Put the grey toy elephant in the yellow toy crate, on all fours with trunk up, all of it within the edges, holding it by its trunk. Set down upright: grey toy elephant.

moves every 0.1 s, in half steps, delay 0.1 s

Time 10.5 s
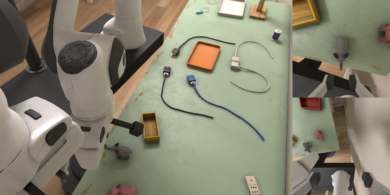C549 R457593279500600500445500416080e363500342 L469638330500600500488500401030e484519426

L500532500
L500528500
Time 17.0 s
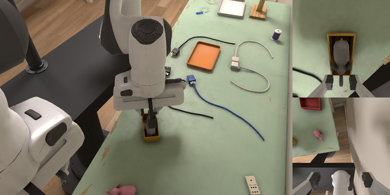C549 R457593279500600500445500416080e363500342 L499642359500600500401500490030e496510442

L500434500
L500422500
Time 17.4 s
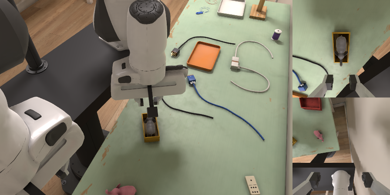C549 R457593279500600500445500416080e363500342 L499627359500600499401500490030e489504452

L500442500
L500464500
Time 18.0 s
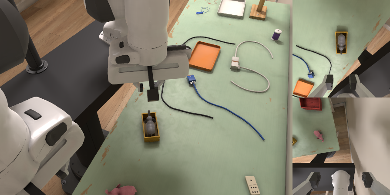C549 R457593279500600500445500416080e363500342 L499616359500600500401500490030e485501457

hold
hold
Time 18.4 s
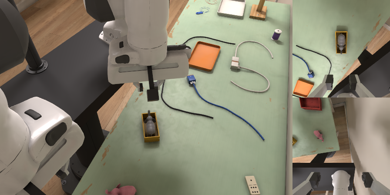C549 R457593279500600500445500416080e363500342 L499616359500600500401500490030e485501457

hold
hold
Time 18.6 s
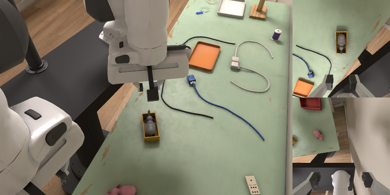C549 R457593279500600500445500416080e363500342 L499616359500600500401500490030e485501457

hold
hold
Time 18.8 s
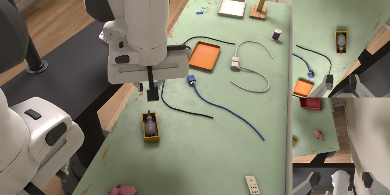C549 R457593279500600500445500416080e363500342 L499616359500600500401500490030e485501457

done
